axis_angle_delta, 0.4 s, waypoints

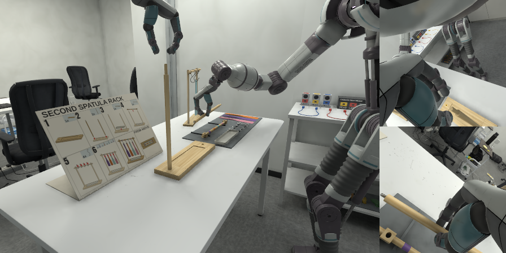R 674 -79 116, -14 -3 -99, 97 -19 -13, 10, tips 22 42 153, 30 72 154, 5 72 154. L 701 412 447, 0 -2 -100, 74 68 -1, 29, tips 21 -33 153, 34 -83 154, 9 -83 154. Base. Camera 420 1089 420, 27 -91 -30, -96 -28 -1

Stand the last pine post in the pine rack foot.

right position: -1.1 5.0 2.6; rotation: -0.73 -0.38 0.57 25.3; gripper: 0.0; thumb: 0.2 2.1 -0.7; index: 0.0 -1.4 -0.5; middle: 0.1 -0.9 -0.4
left position: 0.0 0.0 0.0; gripper: 2.9; thumb: 0.1 0.0 0.1; index: 0.0 -0.1 0.0; middle: 0.0 0.0 0.0
base: 0.0 0.0 0.0
